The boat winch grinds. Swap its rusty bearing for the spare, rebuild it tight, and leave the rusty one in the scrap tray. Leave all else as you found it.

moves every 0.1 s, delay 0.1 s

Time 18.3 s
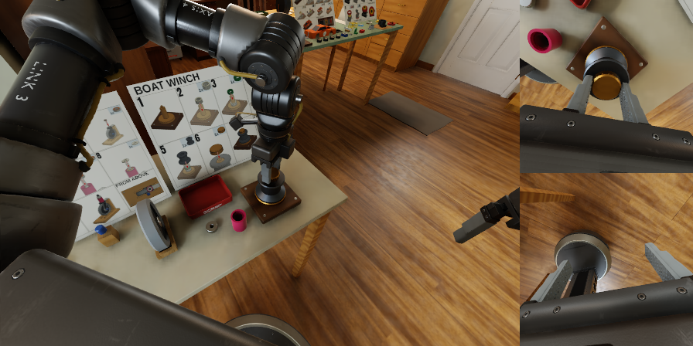C548 R603590287500600500595500469110e646515244 L507602340500600500532500595041e449512341 E518548

L500498499500440500500e500500500
L500497499500444500500e500494497
L500497499500463500500
L500498500500484500500
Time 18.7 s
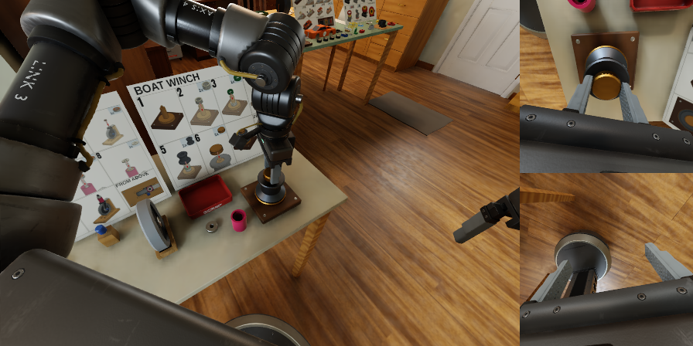C548 R603590287500600500595500469110e646515244 L507602340500600500462500593041e449511340 E518548

hold
hold
L500498500500500500510
hold
hold
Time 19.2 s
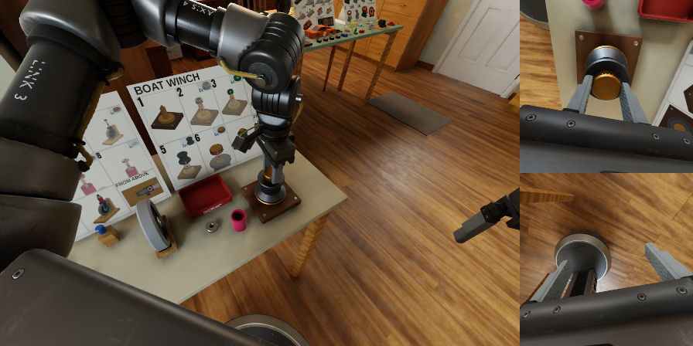C548 R603590287500600500595500469110e646515244 L507602340500600500459500591041e449512341 E518548

hold
L499500499500504500500
L499500499500523500500e499495498
L500500500500544500500
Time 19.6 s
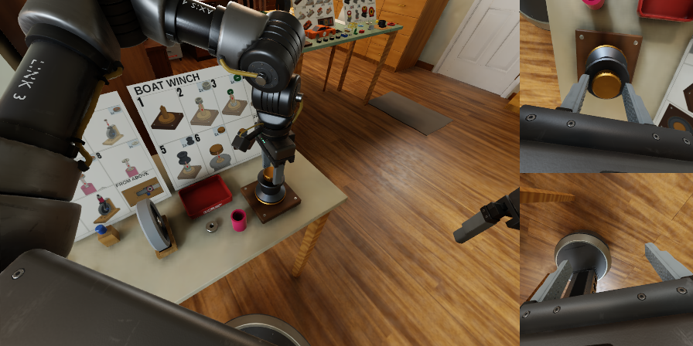C548 R603590288500600500595500469110e646515244 L507601340500600500463500593051e449511340 E518548

L500500500500557500500
L500500500500560500500e502491495
L500500499500560500500
L500500500500560500500
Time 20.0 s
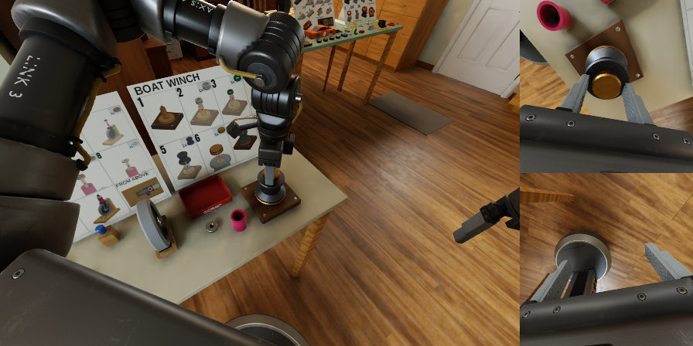C548 R603590287500600500595500469110e646515244 L507601340500600500537500593051e450508338 E518548

L500500500500561500500e502492495
L499500500500560500500
L500500500500560500500
L500500500500560500500e502491495
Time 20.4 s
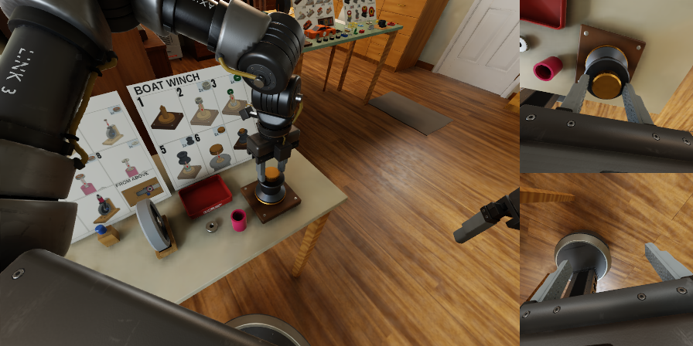C548 R603590287500600500595500469110e646515244 L507601340500600500593500536051e451505337 E518548

L500500500500560499500
L500500500500560499500
L500500500500560500500e503491494
L499500500500560500500
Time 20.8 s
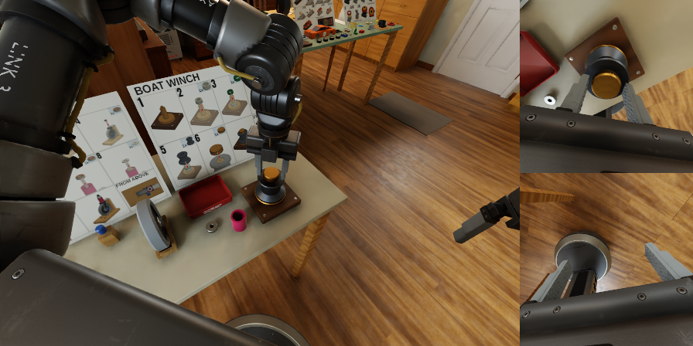C548 R603590288500600500595500469110e646515244 L507602340500600500590500456051e452502335 E518548

L500500500500560500500
L500500500500560500500e505491493
L500500500500560500500
L500499500500560500500e502496497
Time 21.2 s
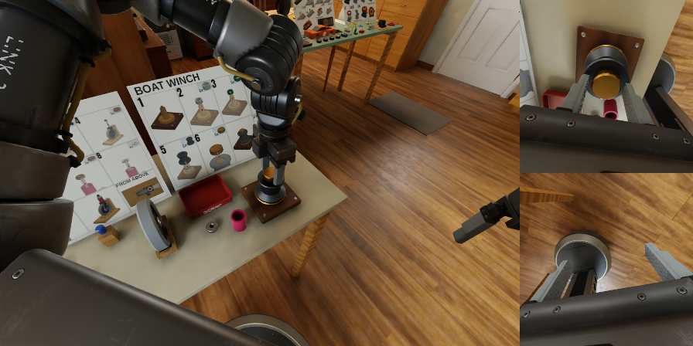C548 R603590287500600500595500469110e646515244 L507602340500600500529500404051e454498332 E518548

L500500499500560500500
L500501500500560500500
L500500500500561500500e499502501
L500500500500561500500
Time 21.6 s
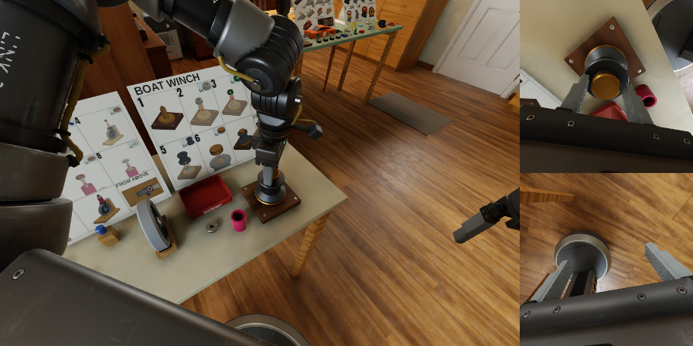C548 R603591287500600500595500469110e646516244 L507602340500600500450500414051e454498332 E518548

L499500500500560500500
L499500500500556500500
L500500499500538500500
hold
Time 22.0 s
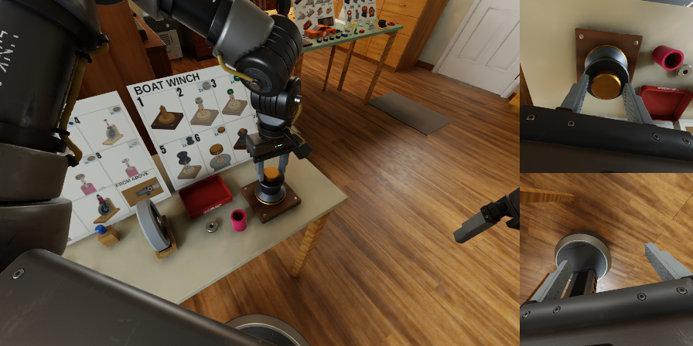C548 R603590287500600500595500469110e646515244 L507602340500600500403500474051e454497331 E518548

L500500500
hold
hold
L500500500500500500460
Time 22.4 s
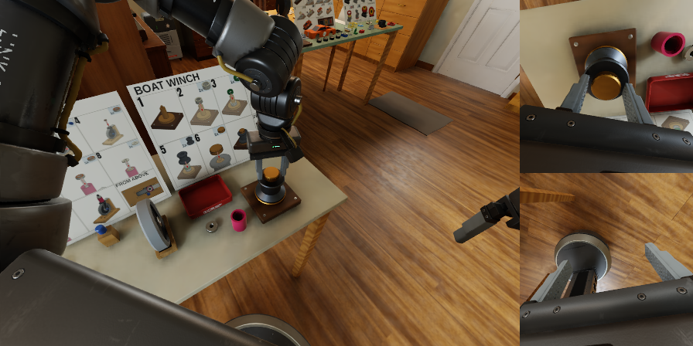C548 R603590287500600500595500469110e646515244 L507602340500600500402500480051e455497331 E518548

L500500500500500500460
L500500500500500500460
L499499500500500500460
L499499500500500500490
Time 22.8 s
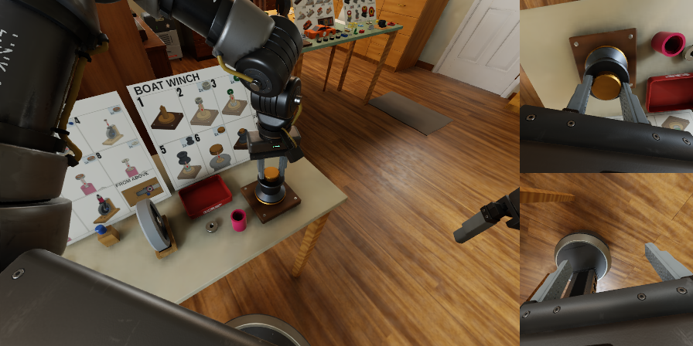C548 R603590287500600500595500469110e645515244 L507602340500600500402500481041e454497331 E518548

L499499500500500500490
L499499500500488500490
L499499500500466500500
L499499500500448500500
L499499500500441500500
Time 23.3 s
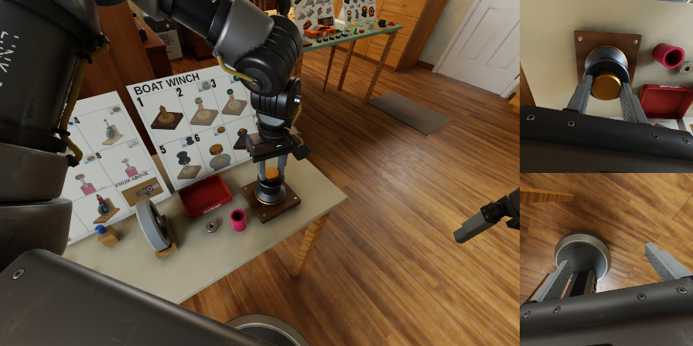C548 R603590287500600500595500469110e645515244 L507602340500600500416500445041e453499332 E518548

L499499500500440500500
L499499500500439500500e496507506
L499499500500439500500
L499499500500440500500
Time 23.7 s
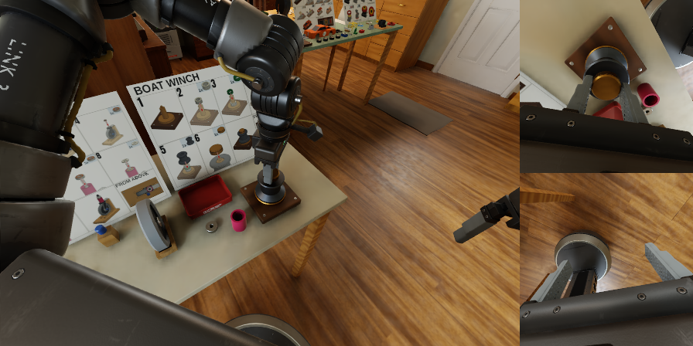C548 R603591287500600500595500469110e645515244 L507602340500600500483500401041e452502335 E518548

L499499499500440500500e497506504
L499498499500440500500
L499498499500439500500
L499498499500439500500
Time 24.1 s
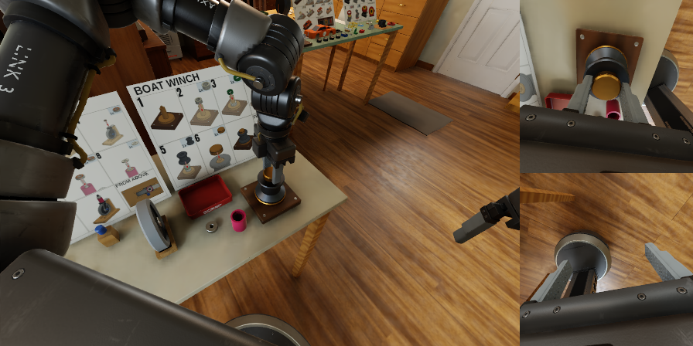C548 R603591287500600500595500469110e645515244 L507602340500600500561500420041e450505337 E518548

L499498499500439500500e497507504
L499498499500440500500
L499498499500440500500
L499498499500440500500e497506504
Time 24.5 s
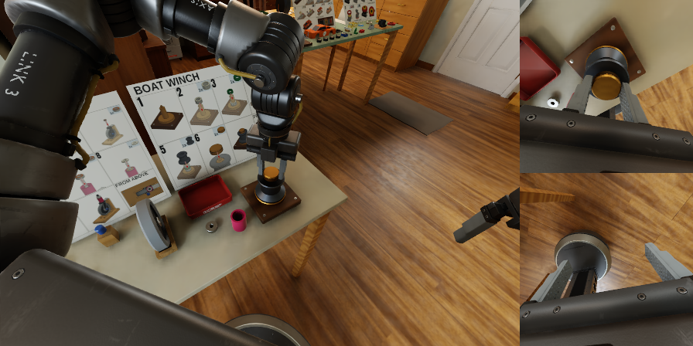C548 R603590287500600500595500469110e645515244 L507602340500600500600500491041e449508339 E518548

L499498499500440500500
L500498499500440500500
L500498499500439500500e498506503
L500498499500440500500
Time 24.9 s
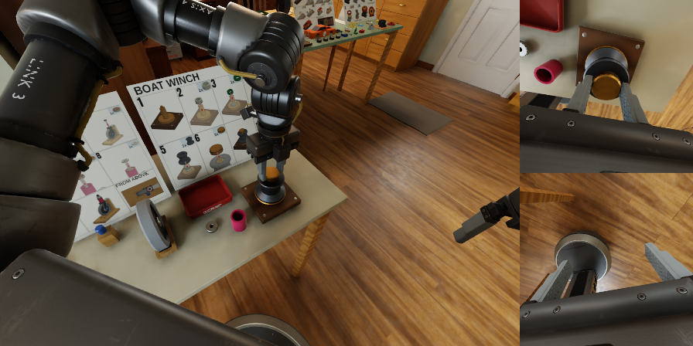C548 R603590287500600500595500469110e646515244 L507602340500600500575500566041e449511340 E518548

L500497499500439500500e498503502
L500497499500440500500e500495498
L500497499500440500500
L500497499500440500500e499500500
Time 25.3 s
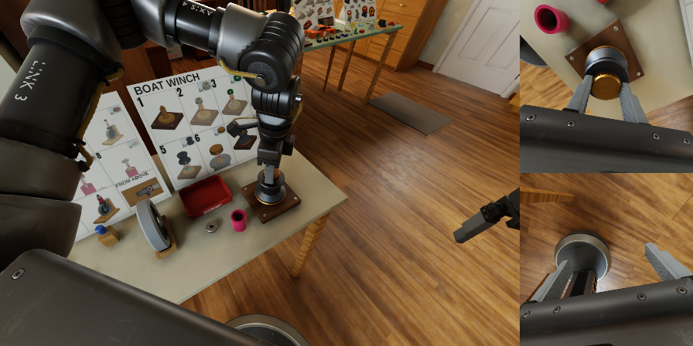C548 R603590287500600500595500469110e646515244 L507602340500600500502500600041e449512341 E518548

L500497499500452500500
L500497499500473500500
hold
hold
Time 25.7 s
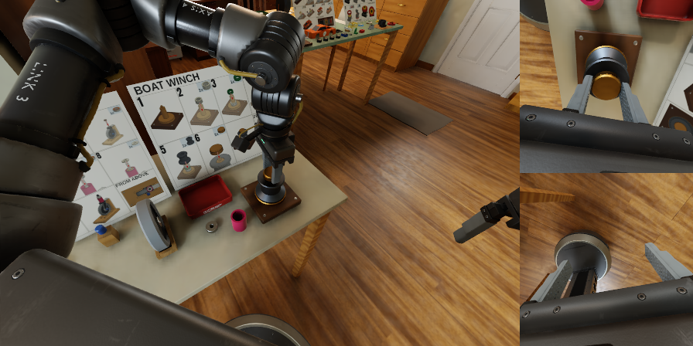C548 R603590287500600500595500469110e646515244 L507601340500600500459500591041e449513341 E518548

hold
L500497500500500500510
hold
hold
hold
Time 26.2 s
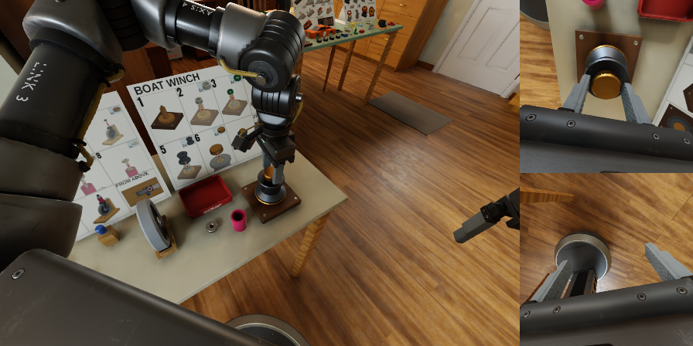C548 R603590288500600500595500469110e646515244 L507601340500600500459500591051e448513341 E518548

L499501500500512500500
L499501500500533500500
L500501500500550500500e500493497
L500500499500556500500
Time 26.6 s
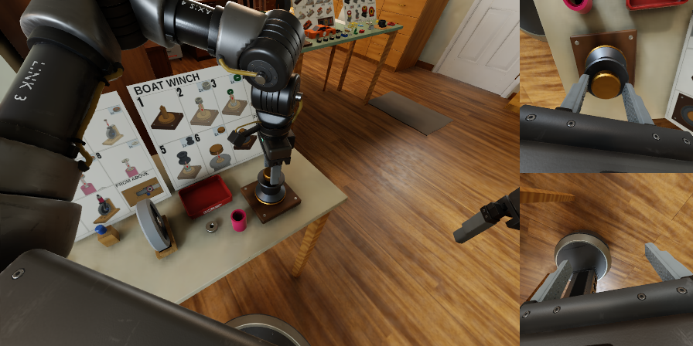C548 R603590287500600500595500469110e646515244 L507601340500600500496500600051e449512341 E518548

L500500499500557500500
L500500499500558500500e502491495
L500500500500558500500
L500500500500558500500
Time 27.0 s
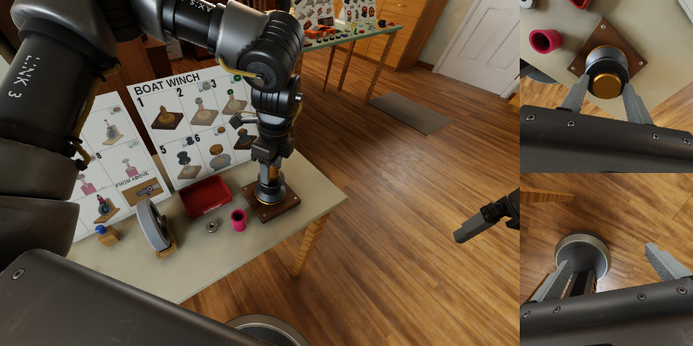C548 R603590287500600500595500469110e646515244 L507601340500600500568500574051e449508339 E518548

L500500500500558500500
L500500500500557500500e502491495
L500500500500558500500
L500500500500558500500
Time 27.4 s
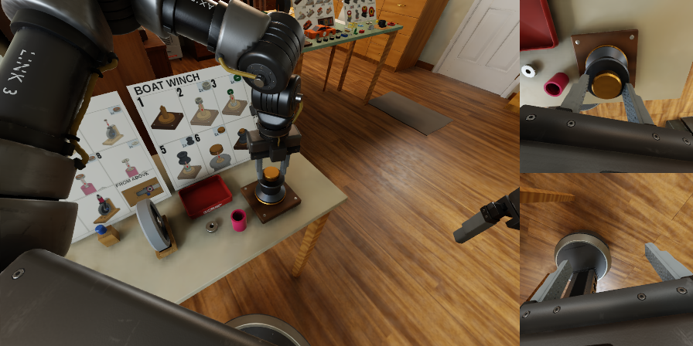C548 R603590287500600500595500469110e646515244 L507601340500600500600500504051e450505337 E518548

L500500500500557500500e502492495
L499500500500557500500
L500500500500558499500
L500500500500559499500e502492494
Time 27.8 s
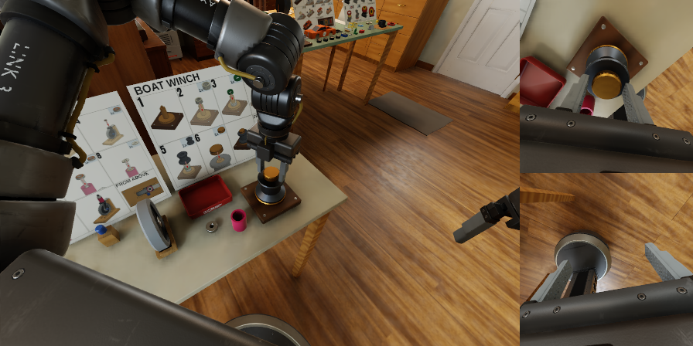C548 R603590287500600500595500469110e646515244 L507601340500600500573500432051e451503335 E518548

L500500500500557500500
L500499500500557500500
L500499500500558500500
L500500500500558500500e504492494
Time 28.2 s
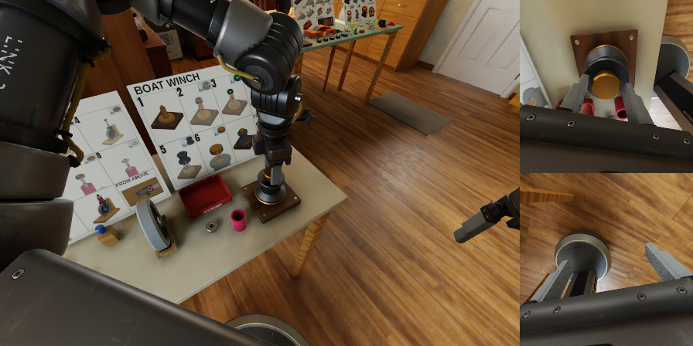C548 R603590288500600500595500469110e645515244 L507601340500600500504500400051e452500333 E518548

L499501500500558500500
L500500499500558500500e501497498
L500500499500558500500
L500500500500558500500
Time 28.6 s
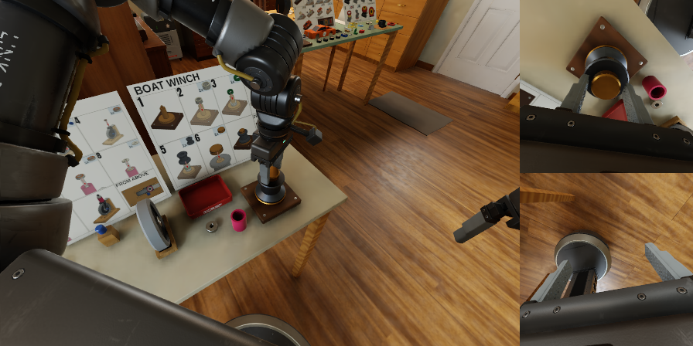C548 R603590288500600500595500469110e646515244 L507601340500600500432500427051e454498332 E518548

L499500500500557500500
L500500500500558500500
L500500500500545500500
L500500500500525500500
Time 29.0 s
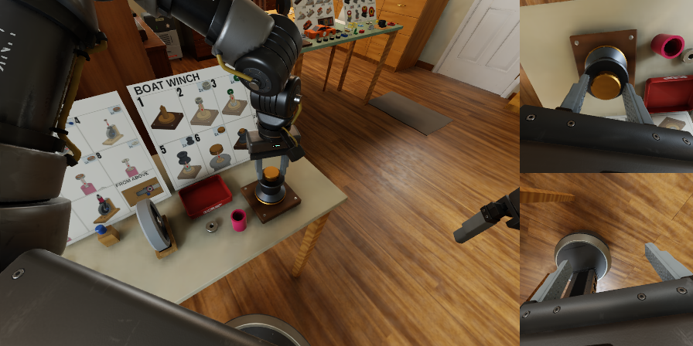C548 R603590288500600500595500469110e646515244 L507601340500600500400500492051e455496330 E518548

L499500500500508500500
hold
L500500500
L500500500500500500460
L500500500500500500460
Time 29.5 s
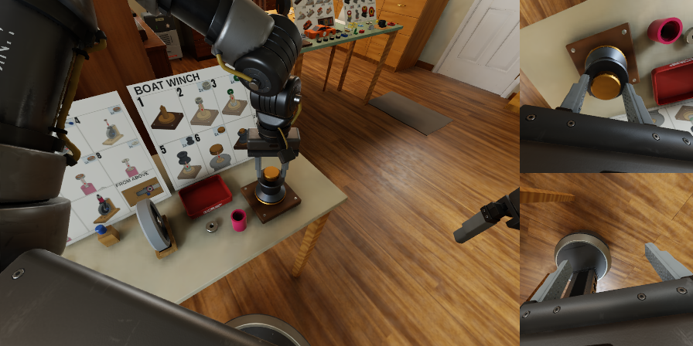C548 R603590288500600500595500469110e646515244 L507602340500600500400500499051e455496330 E518548

L500500500500500500460
L500500500500500500460
L500500500500500500490
L500500500500500500490
L499500500500496500490
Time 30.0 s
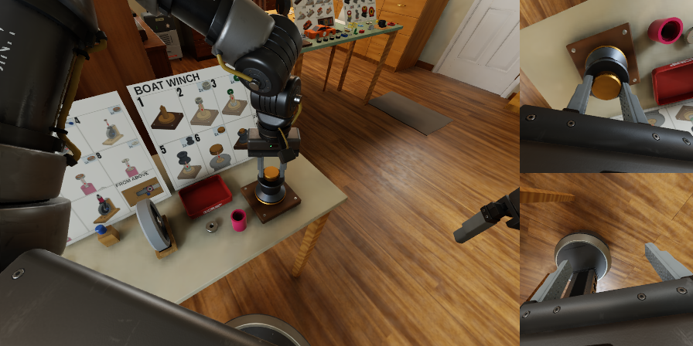C548 R603590288500600500595500469110e646515244 L507602340500600500400500499041e455496330 E518548

L499500500500477500500
L499499500500455500500
L499499500500443500500
L499499500500439500500e497506505
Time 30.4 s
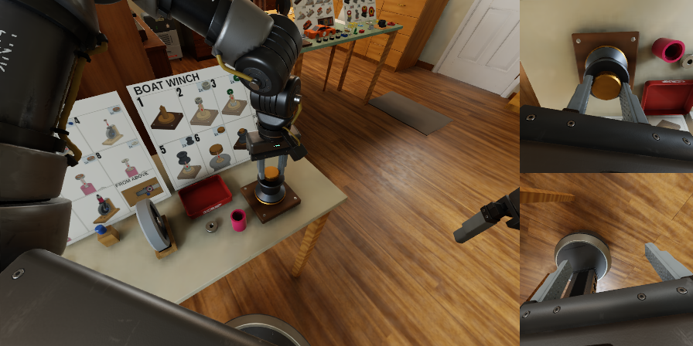C548 R603590287500600500595500469110e645515244 L507601340500600500412500452041e453498332 E518548

L499499500500439500500
L499499500500439500500
L499499500500439500500
L499499500500439500500e497507505
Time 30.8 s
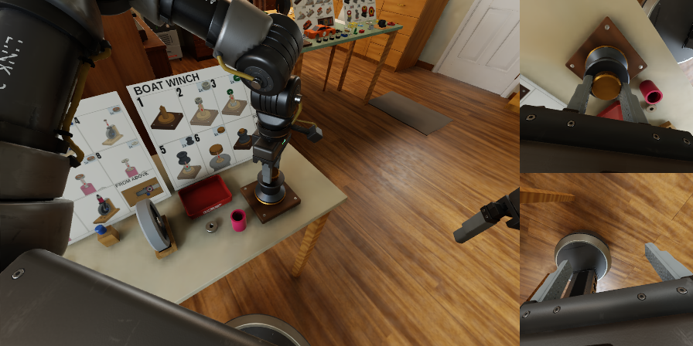C548 R603590287500600500595500469110e645515244 L507601340500600500476500403041e452501334 E518548

L499499499500440500500
L499499499500439500500
L499499499500439500500e496507505
L499498499500439500500
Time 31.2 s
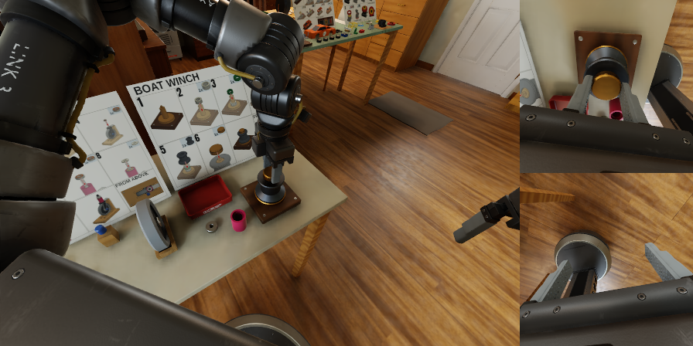C548 R603590287500600500595500469110e645515244 L507601340500600500555500417041e451504336 E518548

L499498499500439500500
L499498499500439500500e497507505
L499498499500439500500
L499498499500439500500e497506504
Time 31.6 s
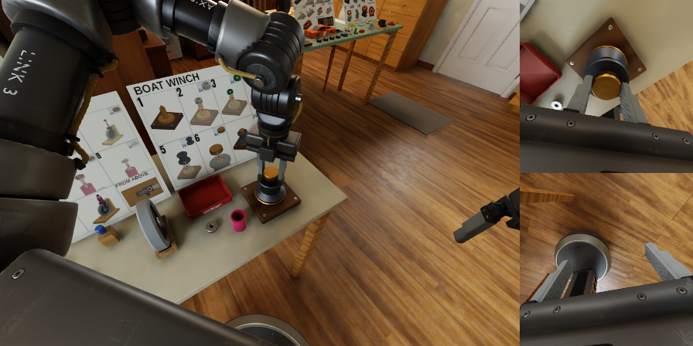C548 R603591287500600500595500469110e645515244 L507602340500600500599500484041e450507338 E518548

L500498499500439499500
L500498499500439499500
L500498499500439499500e497506503
L500498499500443499500
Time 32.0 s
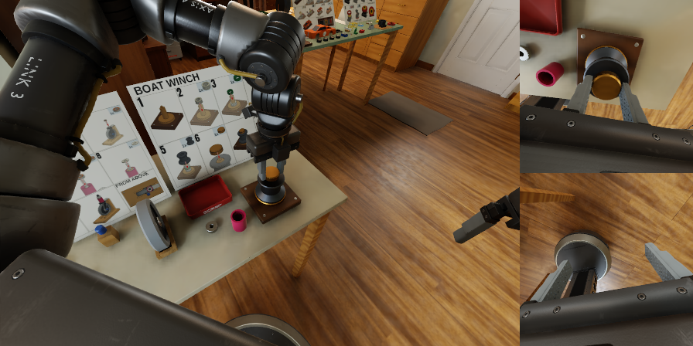C548 R603590287500600500595500469110e646515244 L507601340500600500578500563041e449511340 E518548

L500498499500463499500
L499499499500484500500
hold
hold
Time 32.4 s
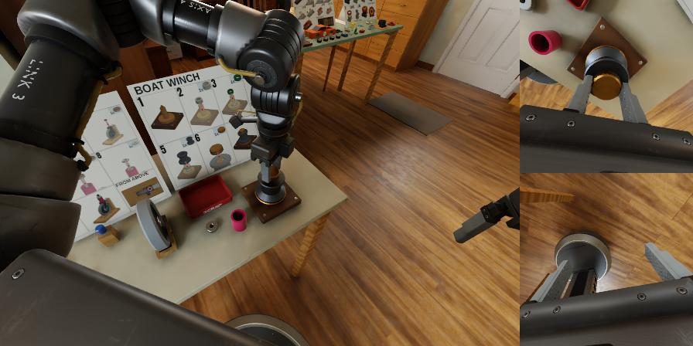C548 R603590287500600500595500469110e646515244 L507601340500600500553500585041e448511340 E518548

L500499500
hold
hold
L500499499500500500510
hold
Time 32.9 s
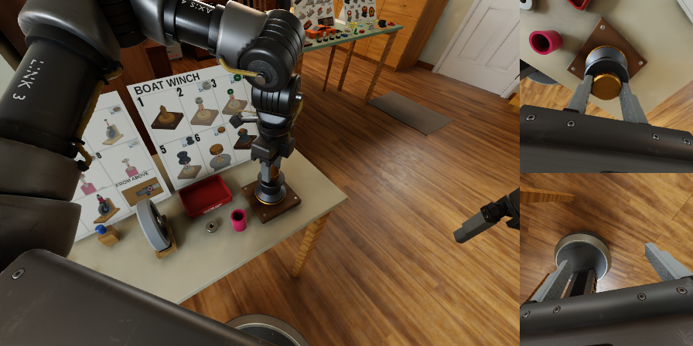C548 R603590287500600500595500469110e646515244 L507601340500600500553500585041e449511341 E518548

hold
hold
L500500500500512500500
L500501500500532500500
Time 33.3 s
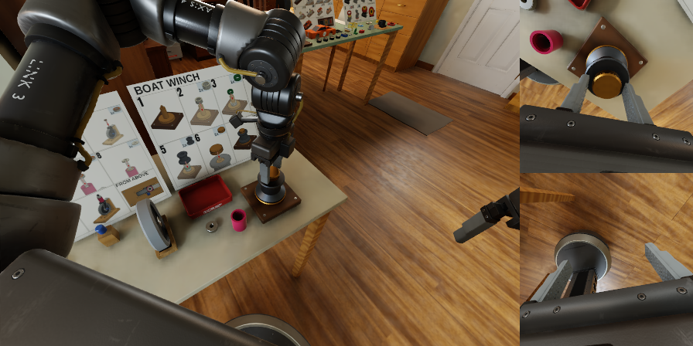C548 R603590288500600500595500469110e646515244 L507601340500600500553500585051e449511340 E518548

L500501500500548500500e501493497
L499500500500555500500
L500499500500555500500
L500500500500555500500e501493496
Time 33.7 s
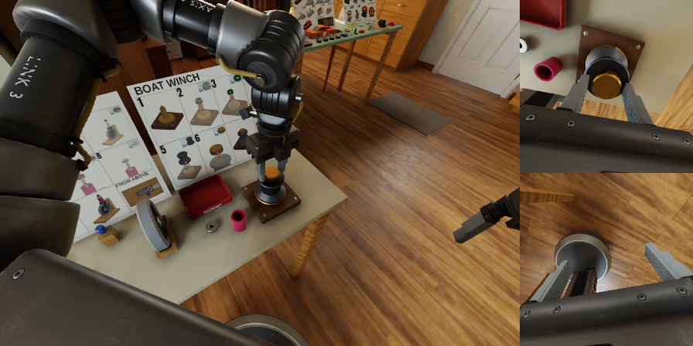C548 R603591288500600500595500469110e646516244 L507601340500600500593500536051e449509339 E518548

L500500500500555500500
L500500500500556500500
L500500500500556500500e502492495
L500501500500556500500
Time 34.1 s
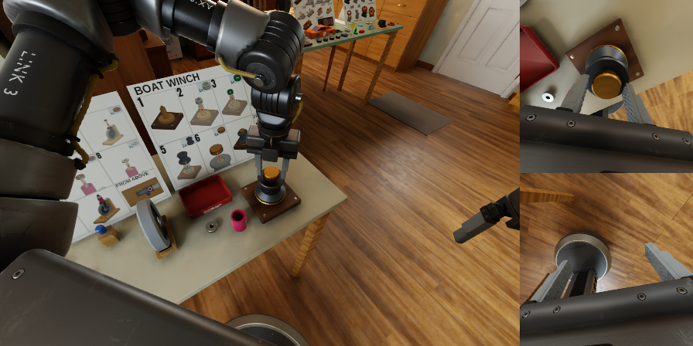C548 R603590287500600500595500469110e646515244 L507601340500600500593500462051e450506338 E518548

L500500500500556500500
L500500500500555500500e502492495
L500500500500544500500
L500500500500524500500
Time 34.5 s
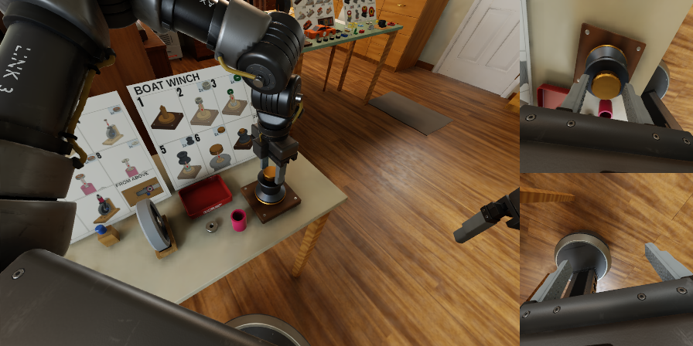C548 R603590287500600500595500469110e646515244 L507601340500600500542500409051e451503336 E518548

hold
hold
hold
L499500500500500500460
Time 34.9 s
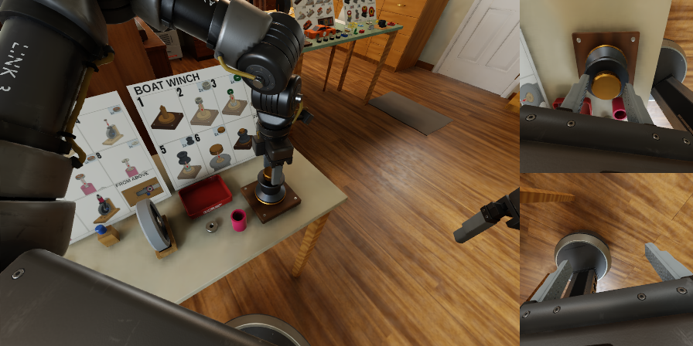C548 R603590287500600500595500469110e646515244 L507601340500600500530500405051e451503335 E518548

L500500500500500500460
L500500500500500500460
L500500500500500500490
L500500500500488500490
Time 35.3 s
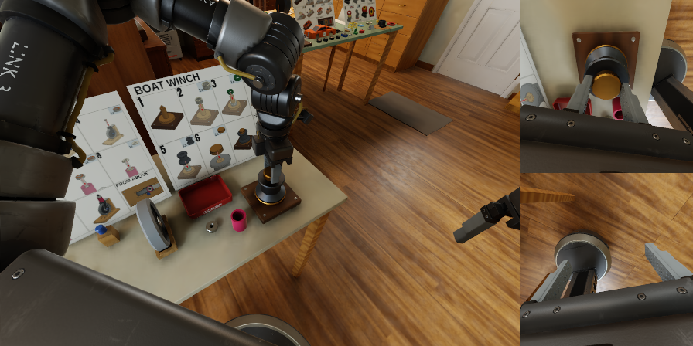C548 R603590288500600500595500469110e646515244 L507601340500600500530500405041e451503336 E518548

L500500500500468500490
L500499500500451500500e497505504
L500499500500444500500
L500499500500443500500
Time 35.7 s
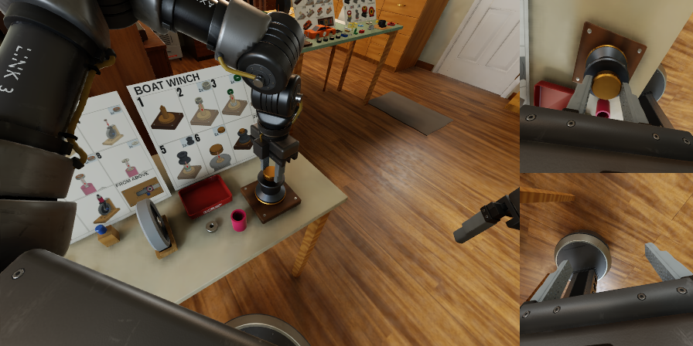C548 R603590287500600500595500469110e646515244 L507601340500600500576500435041e450505337 E518548

L500499499500443500500e497507504
L499499500500443500500
L500499500500443500500
L500499500500443500500e498506504
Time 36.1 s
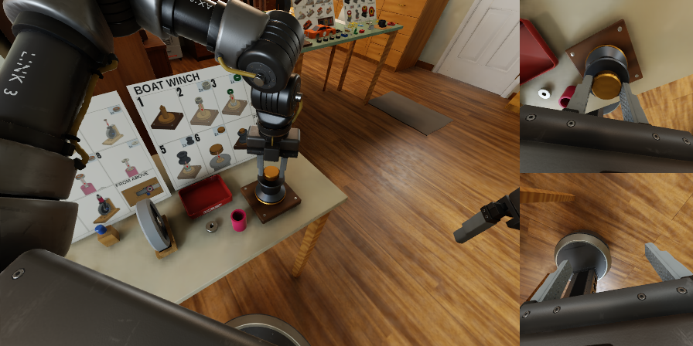C548 R603590287500600500595500469110e646515244 L507601340500600500600500507041e449508339 E518548

L500499500500444500500
L500499499500443500500
L500499500500443500500e499506503
L499500500500443500500
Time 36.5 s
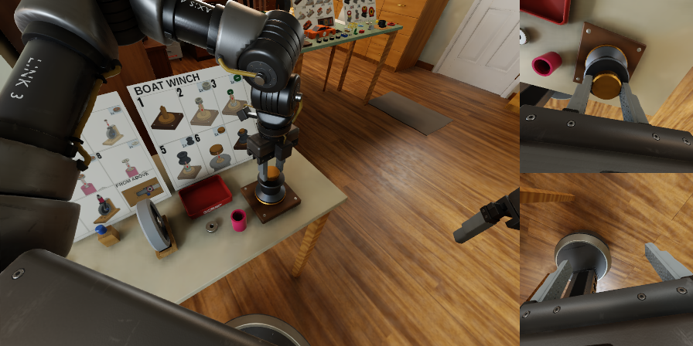C548 R603590287500600500595500469110e646515244 L507601340500600500566500575041e449511340 E518548

L499499500500443500500e499504502
L499499499500444500500e501496498
L499499500500443500500
L499499500500444500500e501500500
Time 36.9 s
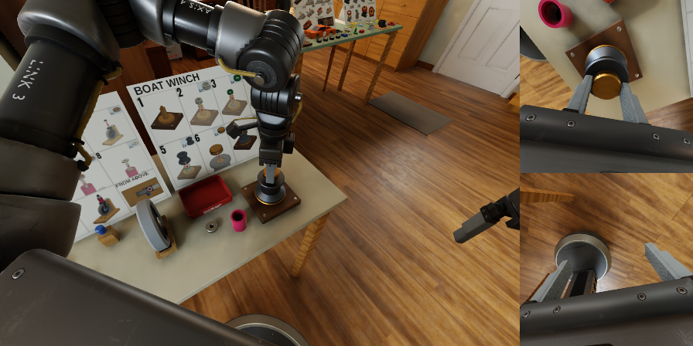C548 R603591287500600500595500469110e646515244 L507601340500600501495499600041e448511340 E518548

L499499500499443500500
L499499499499455500500
L500499499500475500500
hold
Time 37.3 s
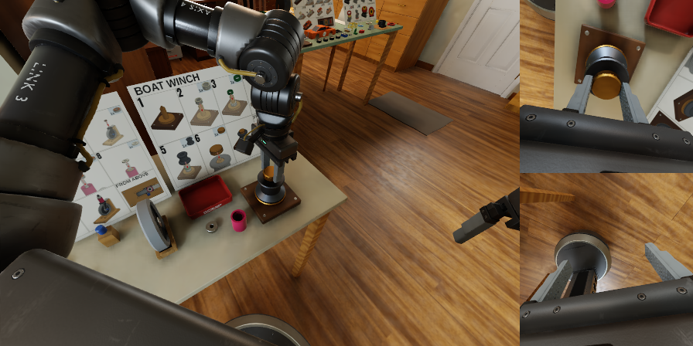C548 R603591287500600500595500469110e646516244 L507601340500600500440500580041e448513341 E518548

hold
hold
L500499500500501500510
hold
hold
